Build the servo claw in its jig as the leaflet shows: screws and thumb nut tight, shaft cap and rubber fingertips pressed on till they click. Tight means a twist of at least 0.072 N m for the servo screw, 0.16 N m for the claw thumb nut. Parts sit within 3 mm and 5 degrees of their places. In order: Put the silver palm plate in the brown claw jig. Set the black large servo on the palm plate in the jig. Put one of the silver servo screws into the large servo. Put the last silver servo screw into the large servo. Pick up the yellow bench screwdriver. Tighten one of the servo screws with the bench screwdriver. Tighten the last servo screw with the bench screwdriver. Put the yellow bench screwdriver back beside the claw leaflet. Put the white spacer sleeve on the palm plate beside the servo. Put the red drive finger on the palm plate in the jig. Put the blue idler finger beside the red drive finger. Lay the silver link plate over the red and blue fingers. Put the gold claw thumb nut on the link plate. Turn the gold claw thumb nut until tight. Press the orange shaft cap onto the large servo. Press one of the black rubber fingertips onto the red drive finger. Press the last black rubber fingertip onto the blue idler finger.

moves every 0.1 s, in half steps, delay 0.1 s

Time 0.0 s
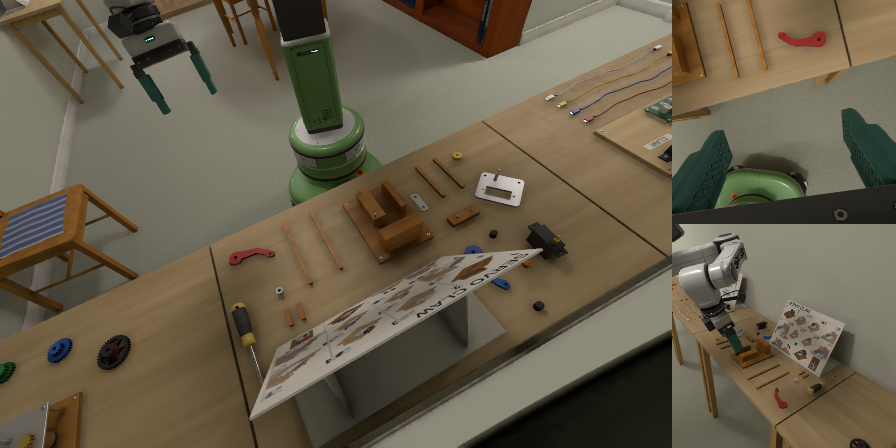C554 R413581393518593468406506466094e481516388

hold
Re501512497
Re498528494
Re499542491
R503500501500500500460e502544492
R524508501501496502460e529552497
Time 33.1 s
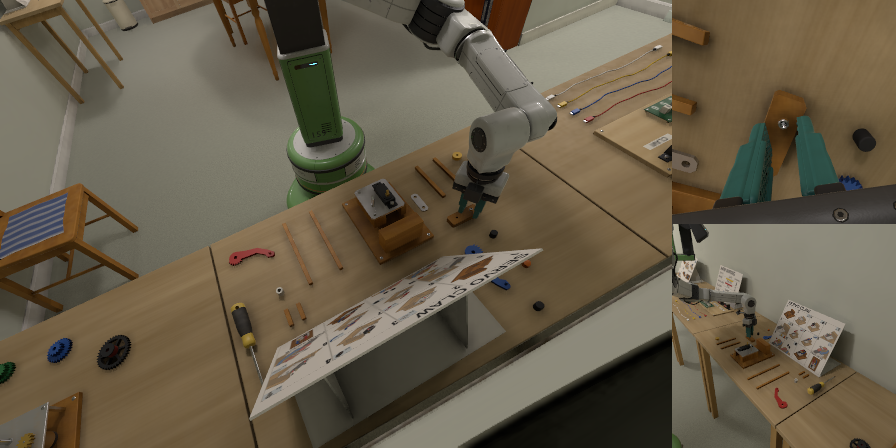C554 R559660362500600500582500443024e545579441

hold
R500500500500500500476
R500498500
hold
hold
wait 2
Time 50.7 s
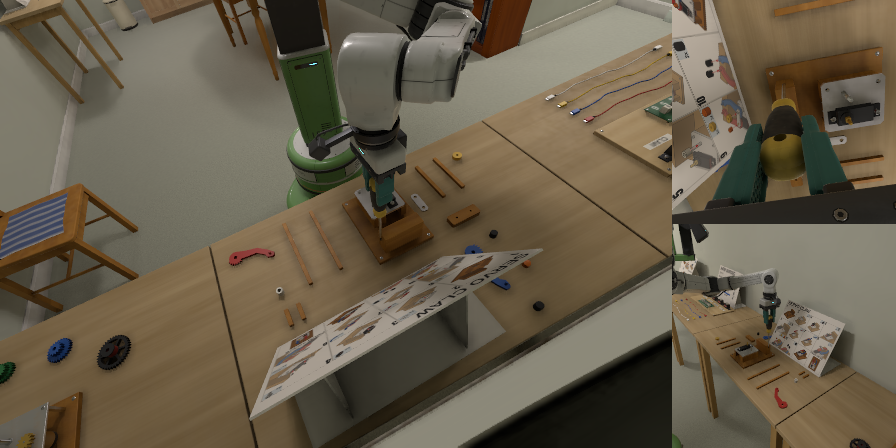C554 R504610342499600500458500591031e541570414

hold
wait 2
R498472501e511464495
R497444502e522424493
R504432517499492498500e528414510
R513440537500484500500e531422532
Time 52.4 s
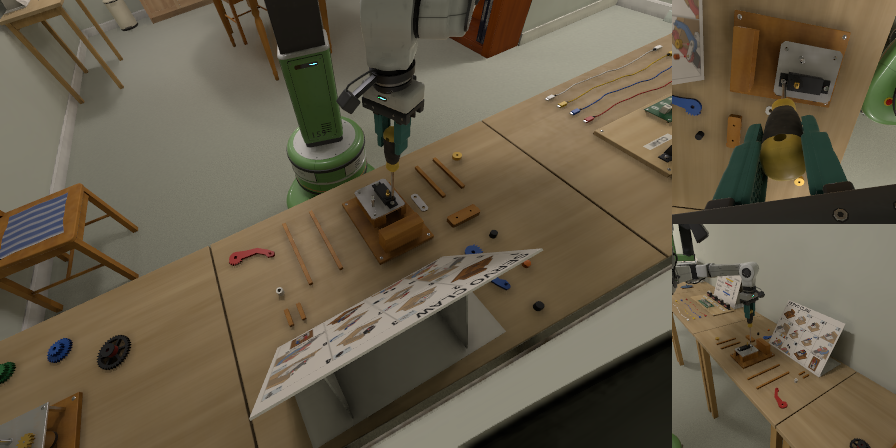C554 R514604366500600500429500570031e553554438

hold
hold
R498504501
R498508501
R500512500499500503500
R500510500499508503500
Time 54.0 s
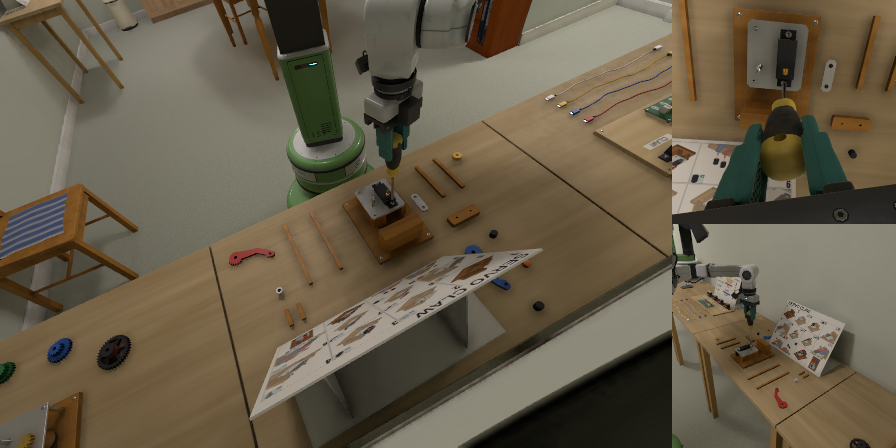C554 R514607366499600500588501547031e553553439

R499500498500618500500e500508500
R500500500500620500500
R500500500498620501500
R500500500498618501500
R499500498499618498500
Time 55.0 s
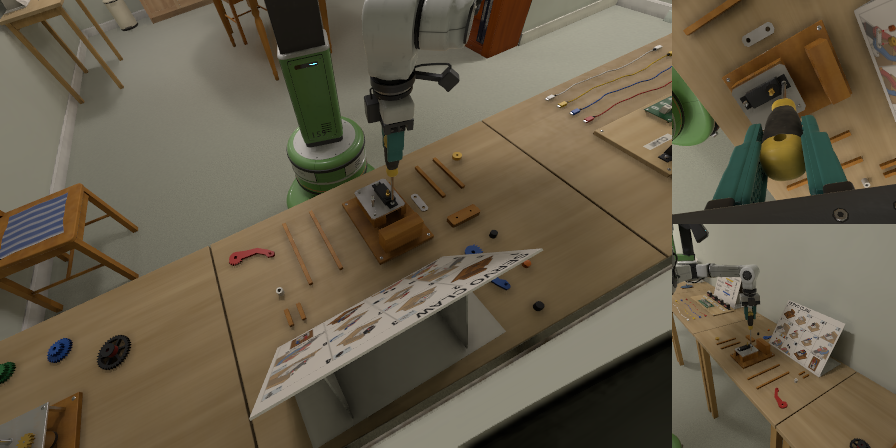C554 R513607366500600501490501401031e553553438

R498500501498622501500
R498500501498620501500e501504504
R500500500498600501500
R500500500498556501500
hold
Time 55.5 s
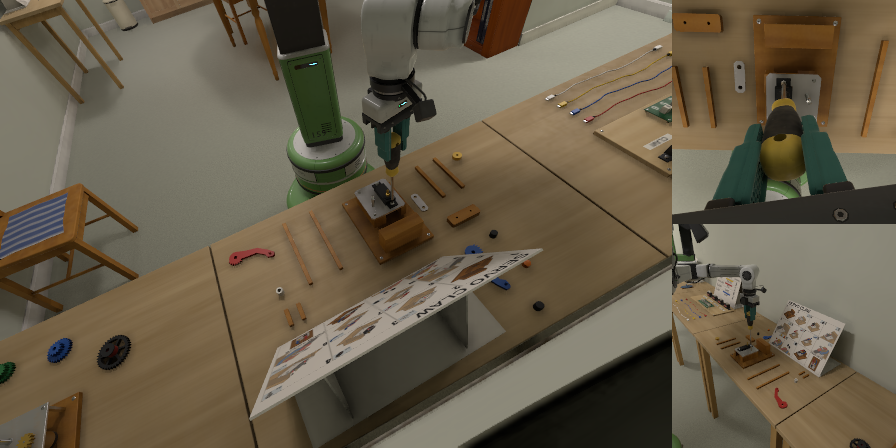C554 R513607366500600500416500446031e553553438

hold
R499496498500450500500
R499492498500400500500e499508498
R500494500500378500500e498512501
R500496500500378500500
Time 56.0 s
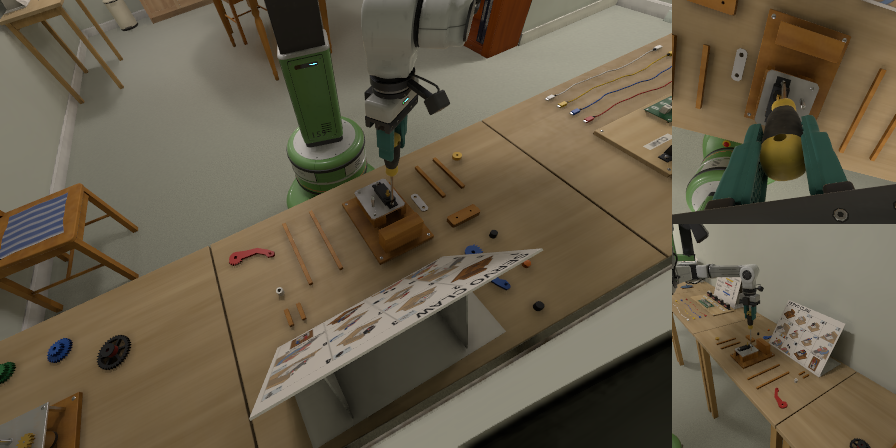C554 R513606366500600500458500409031e553555438

R500498500500378500500
R500500500502378499500e498512497
R500500500502378499500
R500498500502378499500
R500498500500378500500
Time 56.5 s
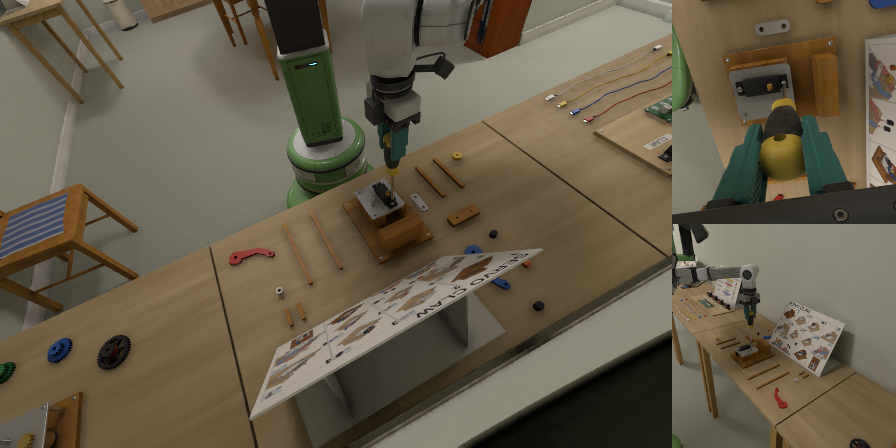C554 R513606366500600500563500422031e551560438

R500500500500378500500e495524503
R503500501500378500500
R501498502502378499500e494520499
R500498500500376500500
R498500501500376500500
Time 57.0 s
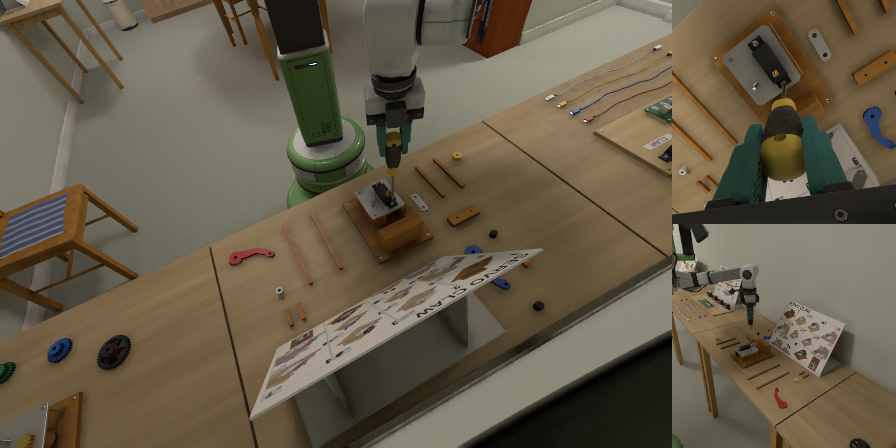C554 R514606366500600500597500523031e550566438

R498500501500378500500e492526498
R499498503502378499500
R500498500500382500500e497508499
R500500500500386500500e501498502
R501498502500388500500
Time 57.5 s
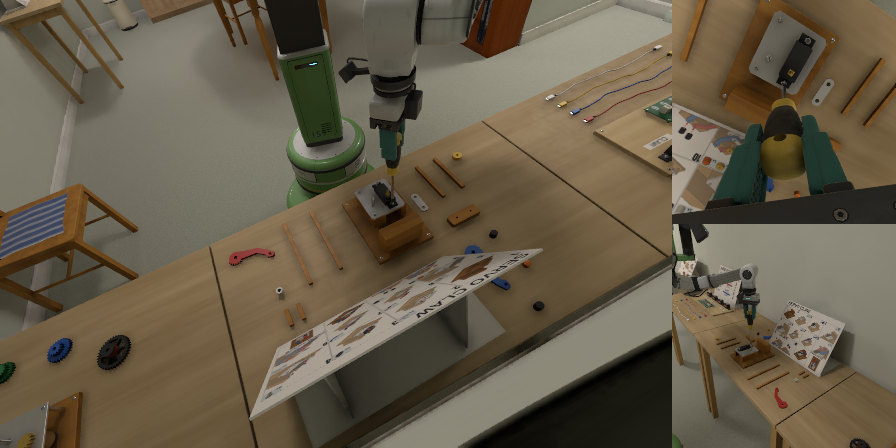C554 R514606366500600500524500597031e548571438

R498498501500388500500e502498503
R497500499500386500500e503492501
R498498501500382500500
R498502501500410500500e494514499
R500506500500458500500e501498502
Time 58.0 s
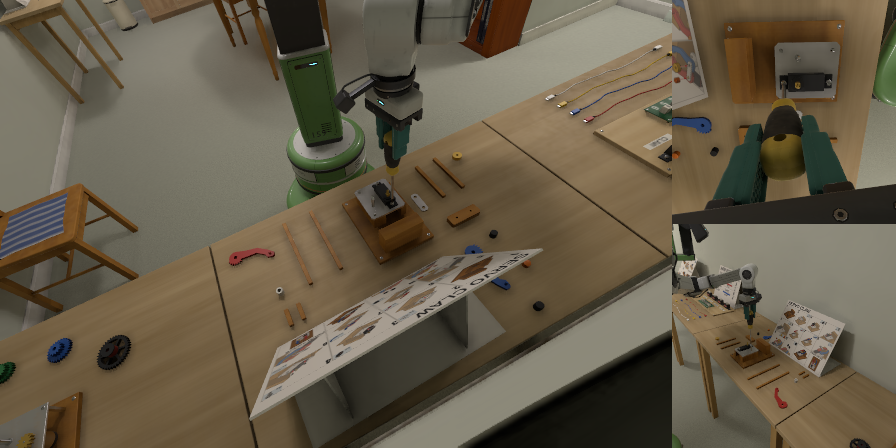C554 R513607366500600500433500574031e547573437

R500506500500520500500e519448507
R500504500500578500500e531404511
R501504502500612500500e524414508
R501504502500622500500
R500504500500624500500e506476501
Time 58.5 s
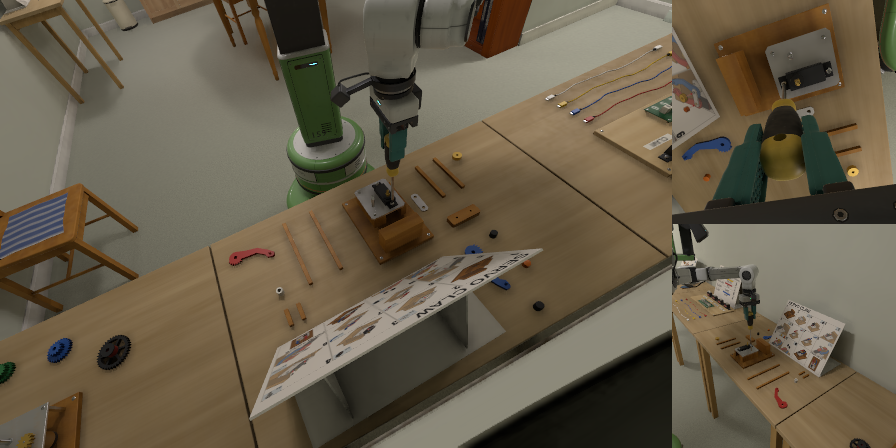C554 R513607366499600500491500600031e552557439

R500504500500624500500
R500504500499624498500e502478496
R500504500499624498500
R501504497499624498500
R501504497499622498500e498500494
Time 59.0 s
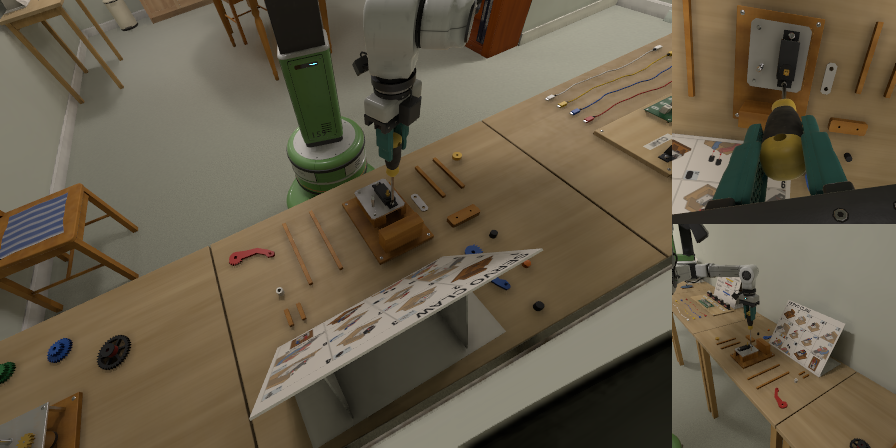C554 R514607366499600500586501551031e553552439

R501504497499618498500
R500504500497618499500e497508499
R499504498497618499500
R499504498497618499500
R499504498498620501500e498504497
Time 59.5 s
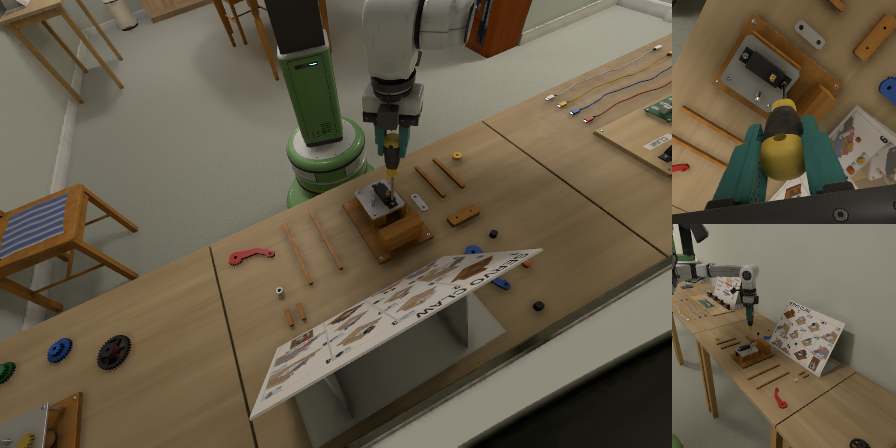C554 R513607366500600501586501449031e553552438

R499504498498622501500
R499504498498622501500e498510501
R499504498498622501500
R497504499498620501500
R498504501498618501500e499506503
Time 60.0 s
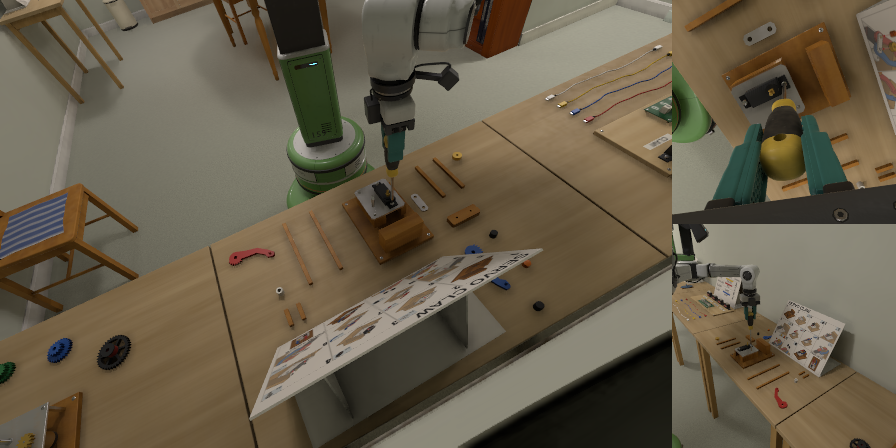C554 R513607366500600501494501400031e553552438

R498504501498618501500
R500504500499618503500
R498502501499610503500e498508501
R498502501498572501500
hold
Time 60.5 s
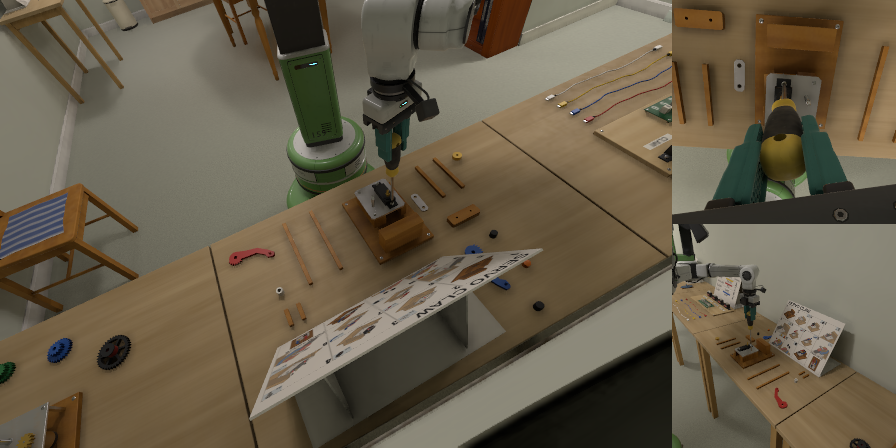C554 R513607366500600500417500445031e553553439

R500502500501506502500
hold
hold
R500498500500450500500
R500494500500400500500
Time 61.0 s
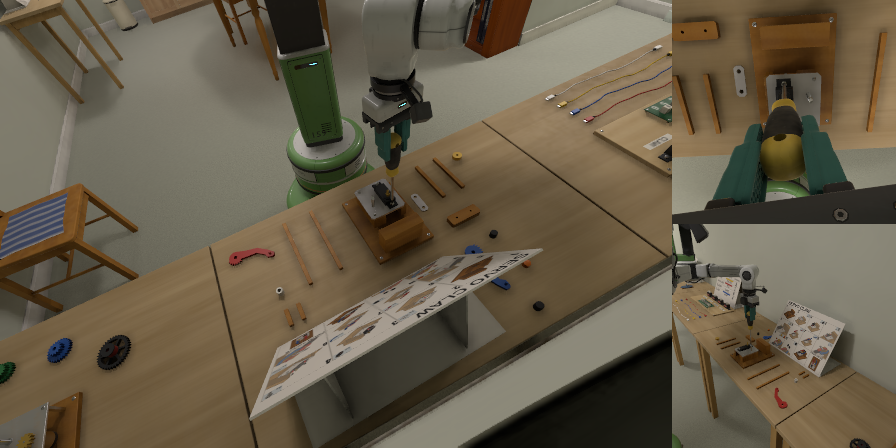C554 R513607366500600500423500436031e553554439

R500492500500380500500
R500494500500378500500
R500498500500378500500e496516498
R500500500500378500500
R500498500502378499500
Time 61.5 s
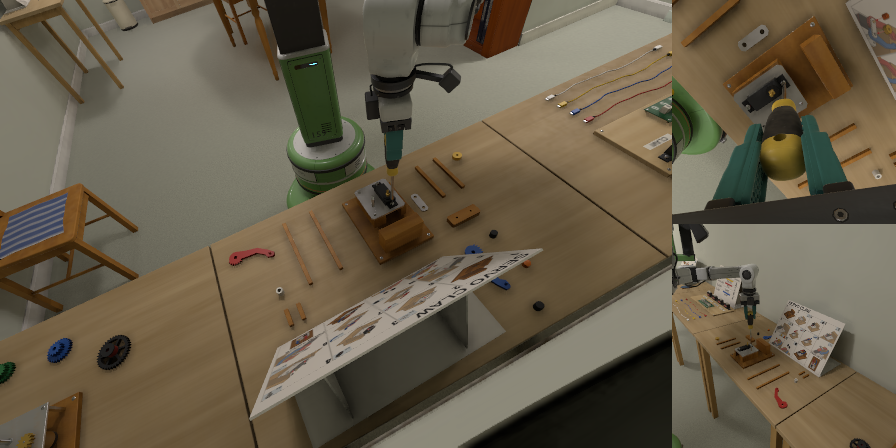C554 R514606366500600500523500403031e552559439

R500500500502378499500e496518498
R500500500500378500500
R499498503500376500500
R498500501500376500500e493522497
R500500500500378500500
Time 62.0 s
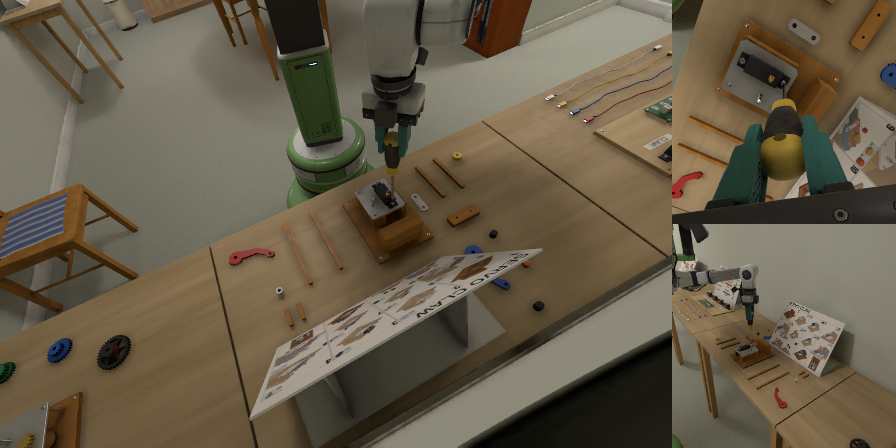C554 R514606366500600500598500479031e550565438

R500500500500378500500
R498498501501378502500e491528497
R498498501500382500500
R500498500500386500500e494514499
R498500501500388500500e500498500
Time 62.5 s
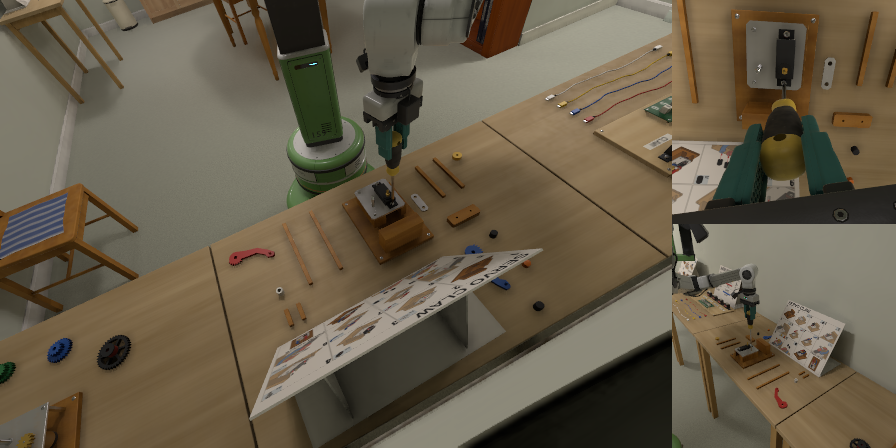C554 R514606366500600500564500577031e548571438

R498500501502388499500e501498497
R498500501500388500500e500500500
R499498498500390500500e503496501
R500498500500388500500
R500498500500382500500e491522497
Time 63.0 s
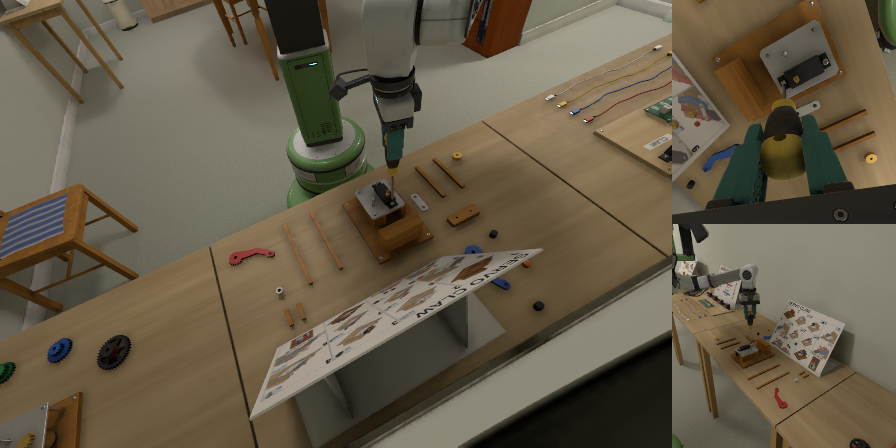C554 R513606366500600500468500595031e548572437

R500502500500400500500e492520498
R500506500500446500500e498504501
R497508499500508500500e515466509
R498504501500568500500e532404508
R501504502500606500500e529408512
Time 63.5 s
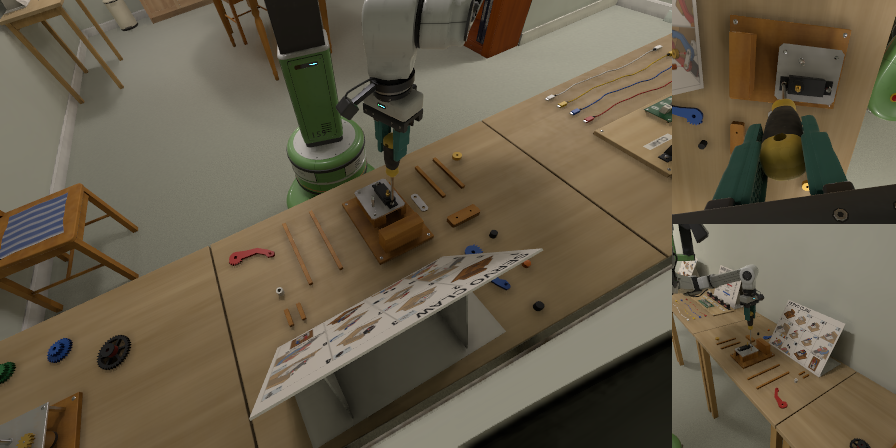C554 R513607366500600500447500585031e550565438

R502504503500620500500
R501504502500624500500e506474501
R500504500501624497500
R502504499499624498500e503478498
R502504499499624498500
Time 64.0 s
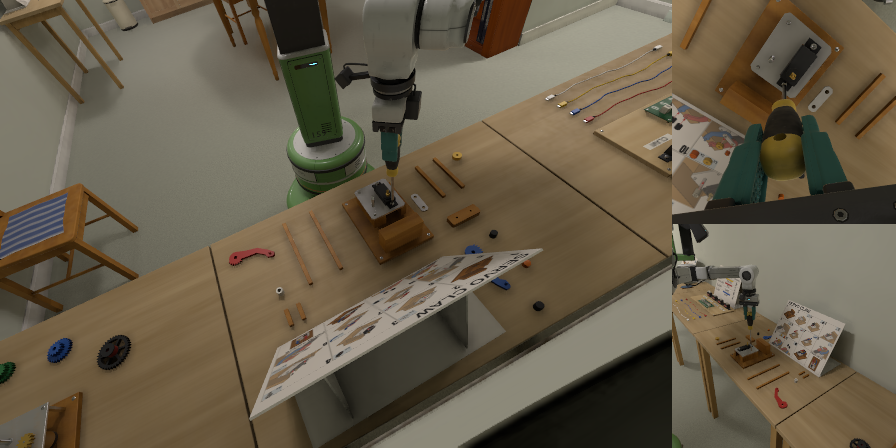C554 R513607366499600500552500586031e552555439

R502504499499624498500
R502504499499622498500
R502504499499620498500
R502504499497622499500
R501504497497622499500
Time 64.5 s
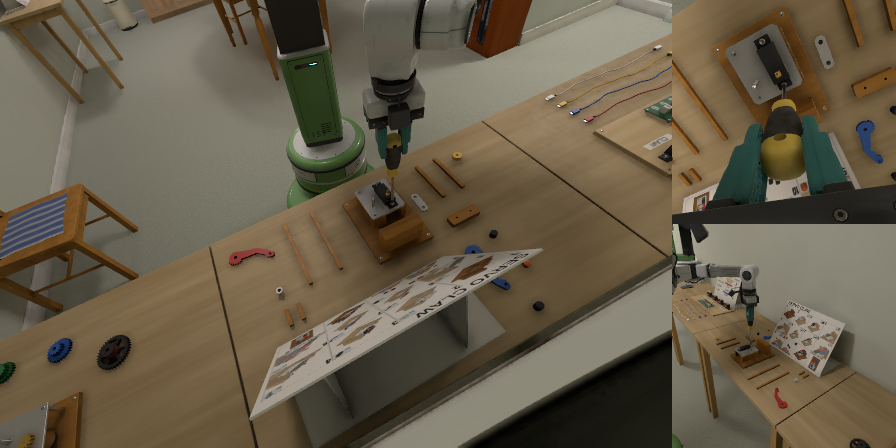C554 R514607366499600501600501492031e553553439

R501504497498620501500e499504498
R499504498498620501500
R499504498498618501500e499510503
R499504498498618501500
R499504498498618501500
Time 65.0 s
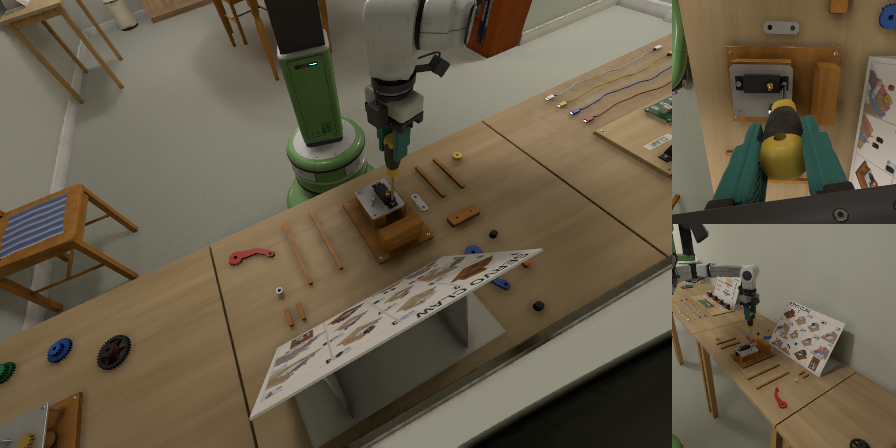C554 R514607366500600501540501409031e553552438

R497504499498618501500e499508503
R497504499498620501500
R499504498499622503500
R500504500499622503500e498508501
R498504501499616503500
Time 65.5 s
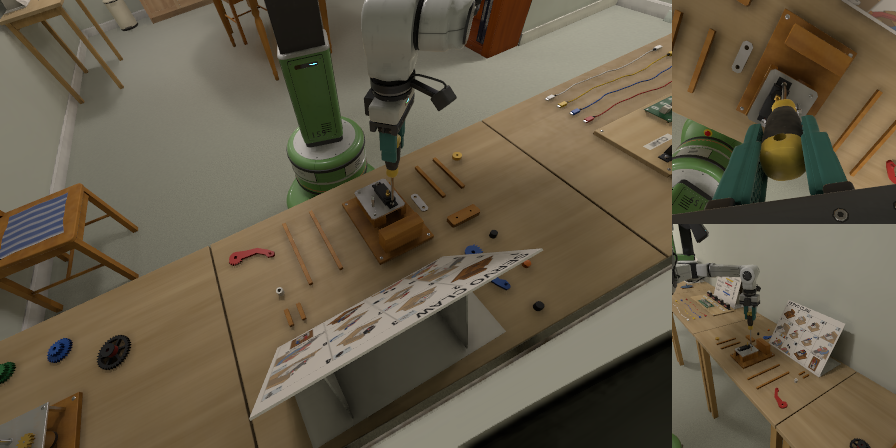C554 R514608366500600500438500422031e553552438

R498504501498576501500
R498504501501530502500
R498502501501506502500
hold
R498502501501496502500
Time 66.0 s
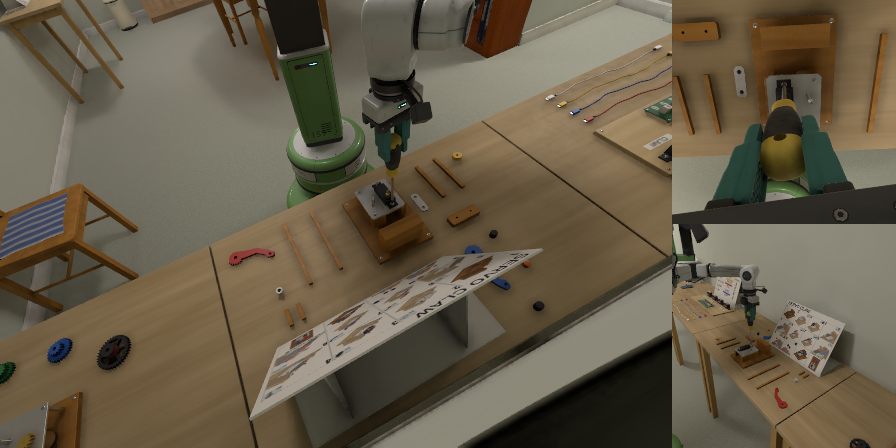C554 R513608366500600500415500447031e553552438

R500498500501456502500
R502494499501408502500e499510503
R502492499500384500500
R500494500500378500500
R499498503500378500500e497514499
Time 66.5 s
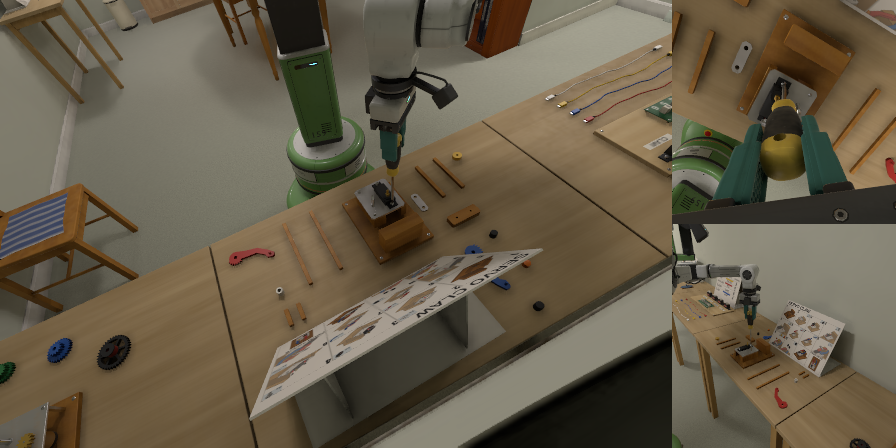C554 R514607366500600500476500403031e552556438

R501500502502378499500
R501500502502378499500
R498498501500378500500e496520501
R499498503500376500500
R499500503500376500500
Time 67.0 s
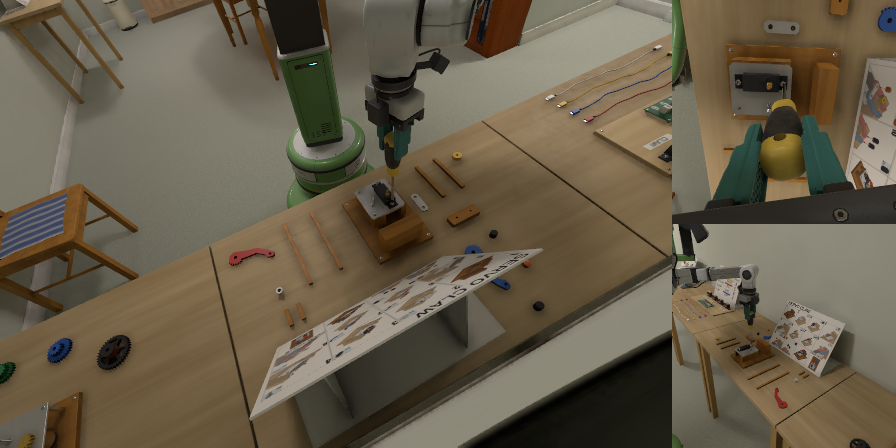C554 R514606366500600500577500437031e551560439

R498500501502378499500e496524501
R498498501502378499500
R498498501500378500500e493522497
R497500499500378500500
R498500501500378500500e491526497
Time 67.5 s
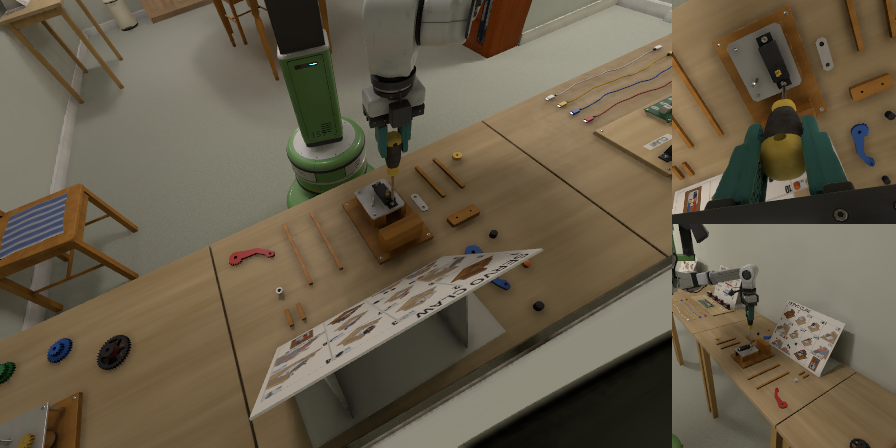C554 R514607367500600500591500542031e550567438

R497500499500378500500
R497498499500380500500e489526495
R497498499500386500500e496510498
R499500498500388500500e502496499
R500500500500388500500e499502498
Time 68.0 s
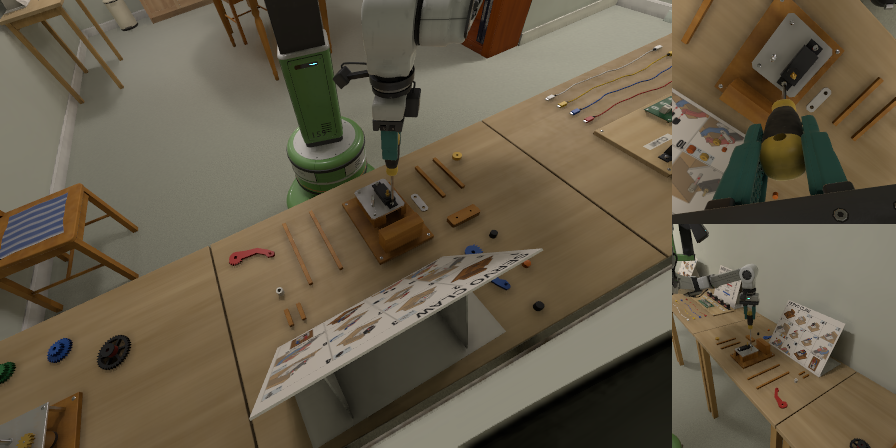C554 R513607366500600500506500600031e548571437

R499500498500388500500e502492499
R499498498500390500500e501494497
R502500499500406500500
R500504500500446500500e498504501
R498508501500502500500e512464504
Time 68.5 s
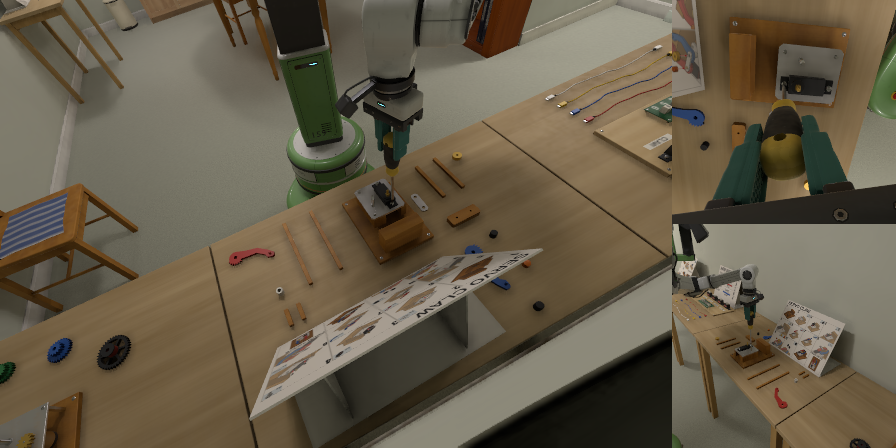C554 R513607366500600500430500571031e548572437

R498506501500564500500e530408509
R501504502500604500500e526408507
R502504503500620500500
R501504502499624498500e504470499
R501504502499624498500
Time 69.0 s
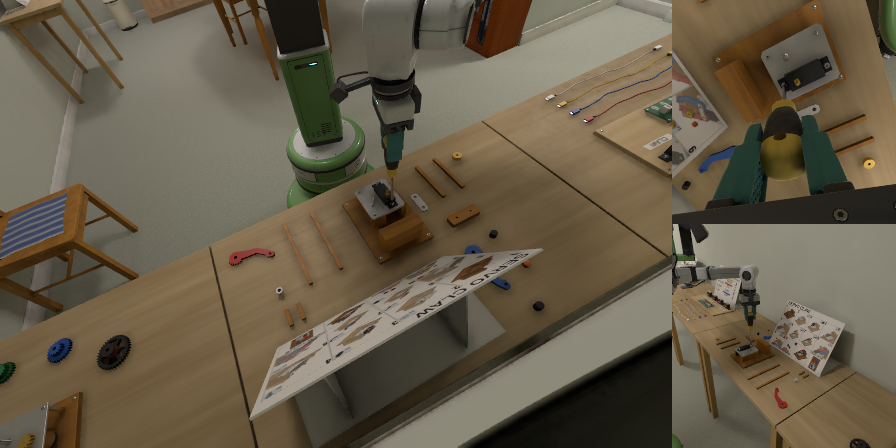C554 R513608366499600500507500600031e552556439

R503504501499624498500
R503504501499622498500
R503504501499620498500
R502504499499622498500
R502504499497622499500
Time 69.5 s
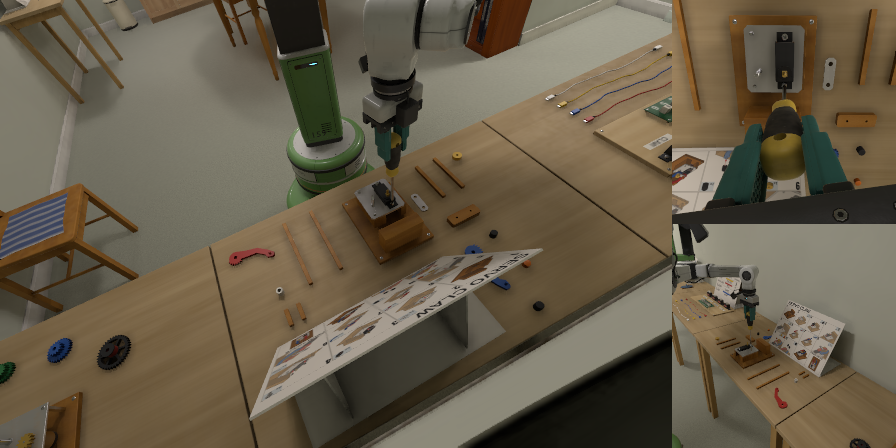C554 R513608367499600501592501539031e553553439

R502504499497622499500e499506503
R502504499497620499500
R501504497497618499500
R501504497498618501500
R501504497498620501500
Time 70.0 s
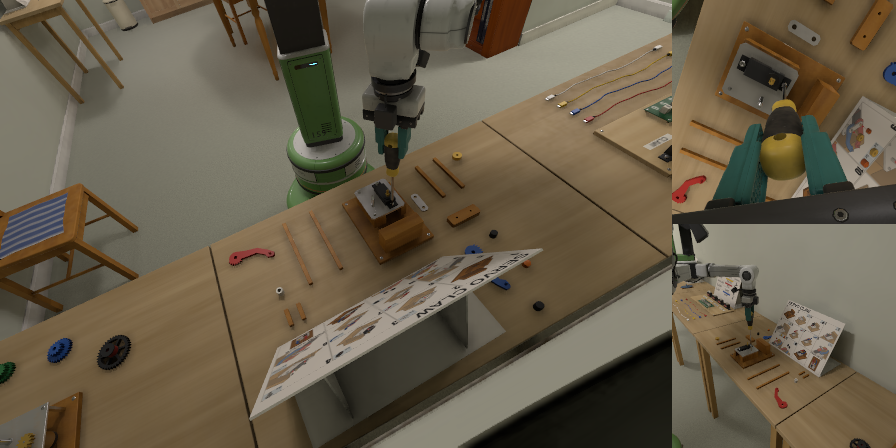C554 R514608367500600501578501437031e553552439

R501504497498620501500e498514501
R499504498498618501500
R498504497498618501500
R499504498498620501500
R499504498498624501500
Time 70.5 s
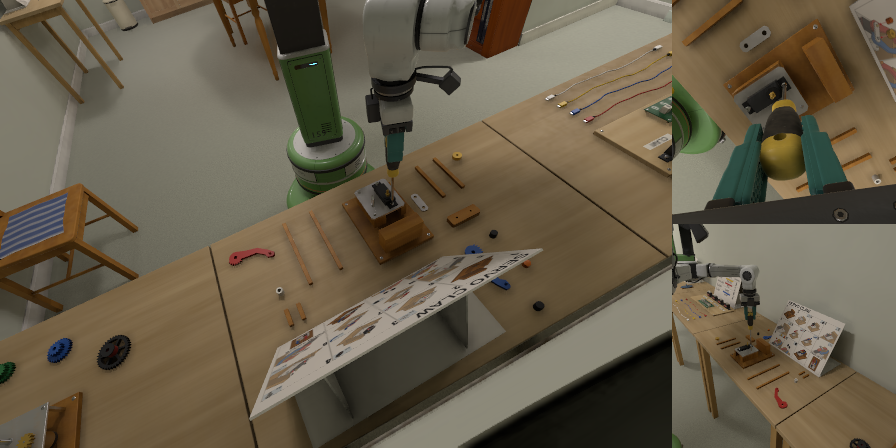C554 R514608366500600501482501402031e553552438

R497504499498622501500e497512499
R497504499498618501500
R497504499501586502500
R500504500501540502500
hold
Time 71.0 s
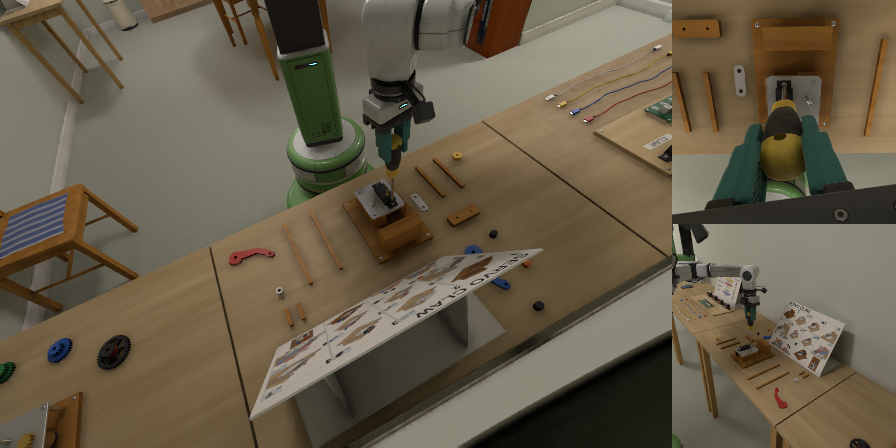C554 R514608366500600500416500447031e553552438

hold
R500498500500450500500
R502494499500400500500
R503492501500380500500e497512499
R501494502500378500500e499514506
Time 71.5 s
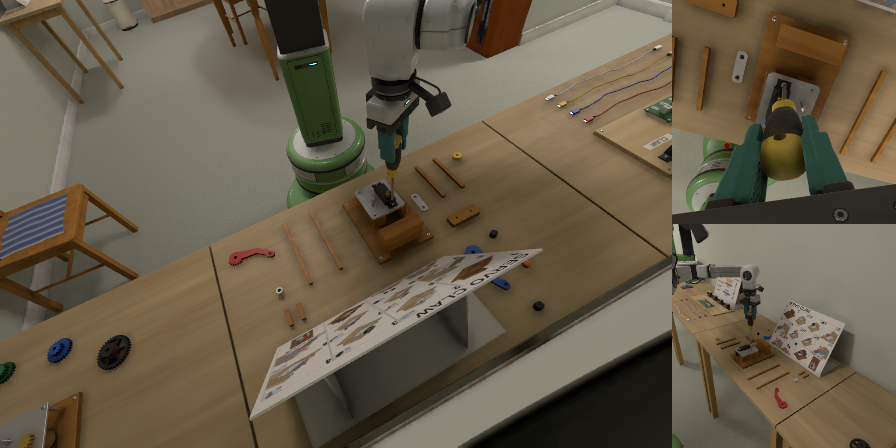C554 R514607366500600500457500409031e553555438

R501498504500378500500
R501500504500378500500e496518501
R499500503500378500500
R499498503500378500500
R498498504501378502500e494520499
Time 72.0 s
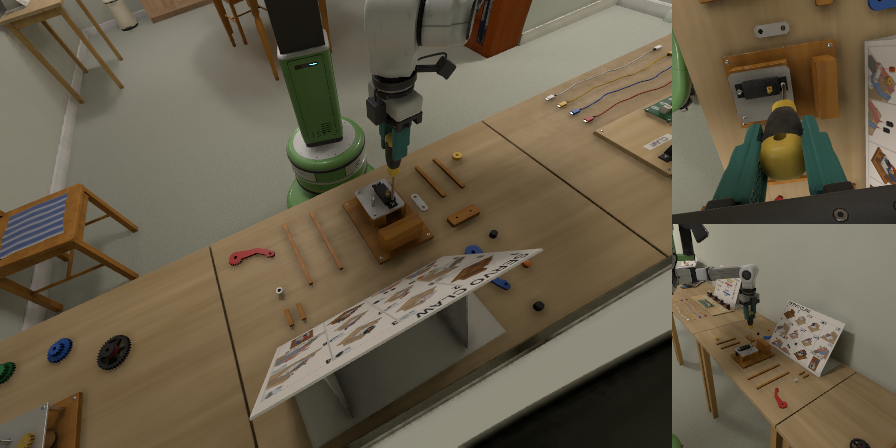C554 R514607366500600500563500422031e552560439

R497500502502378499500
R497500502502376499500
R496500501500376500500e492524496
R497498499500378500500
R497498499500378500500
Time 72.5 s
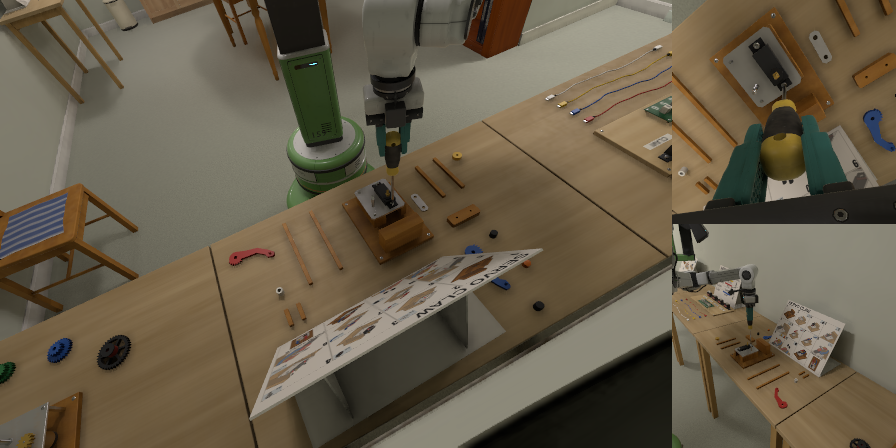C554 R513607367500600500597500523031e550566438

R497500499500378500500e491528497
R497500499500378500500
R497500499500382500500
R499498498500386500500e498506497
R499498498500388500500e503492498
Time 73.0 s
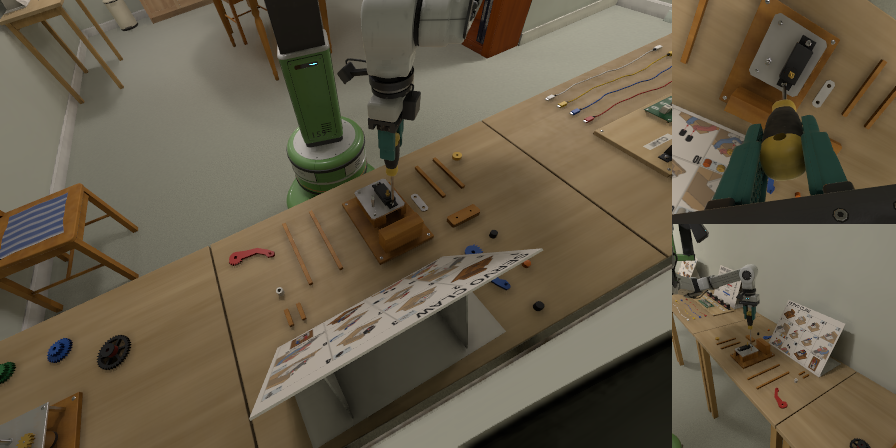C554 R513607366500600500525500597031e547573437

R499498498500388500500e507480500
R498500497500386500500e503494501
R501498497500382500500e495508496
R501502497500410500500
R500508500500456500500e501500502
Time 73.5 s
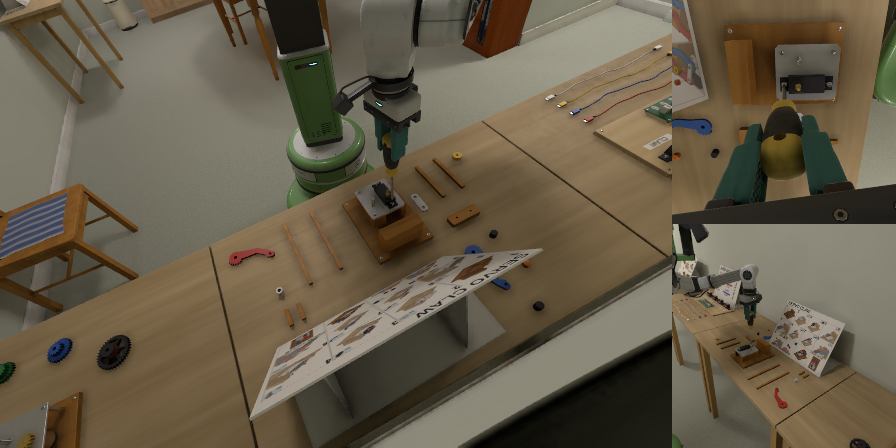C554 R513607366500600500437500578031e548572437

R498508501500520500500e520448508
R499504503500580500500e532398508
R501504504500612500500e523412506
R501504504500622500500
R502504503499624498500e504478502
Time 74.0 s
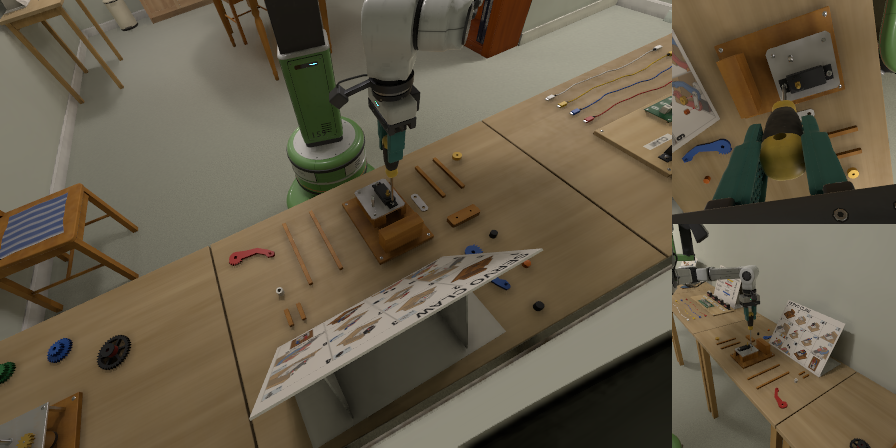C554 R513608366499600500492500600031e552557439

R502502503499624498500
R504502502499624498500e503480501
R503504501499624498500
R503504501499624498500
R503504501499620498500
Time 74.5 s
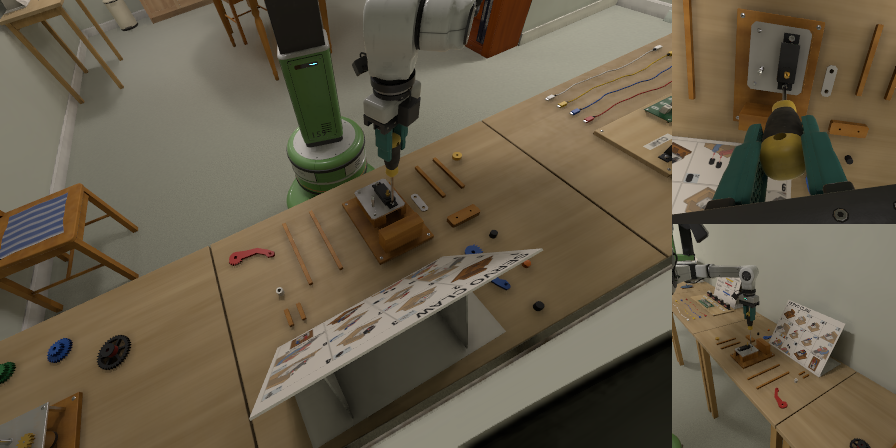C554 R513608367499600501586501551031e553553439

R502504499497618499500
R503504498497618499500e499508503
R503504498497618499500
R502504496497618499500
R502504496497620499500e499508503
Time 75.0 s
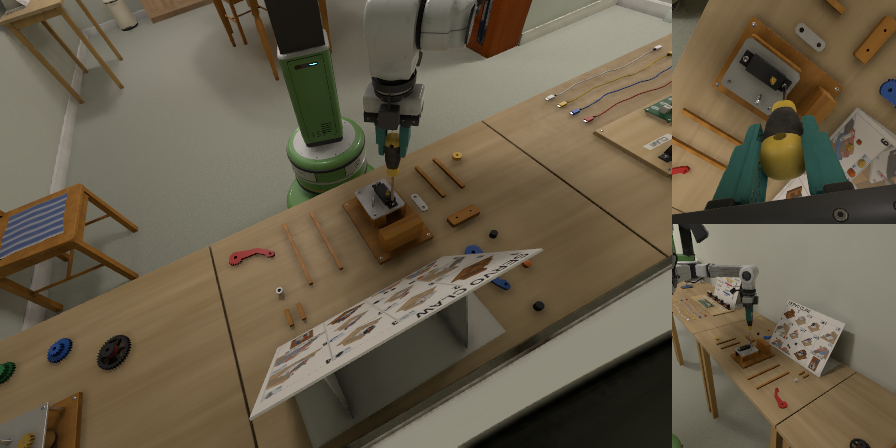C554 R514608367500600501586501449031e553552439

R499504496498622501500
R499502496498622501500
R499504496498620501500
R498504497498618501500
R498502497498618501500e498512501
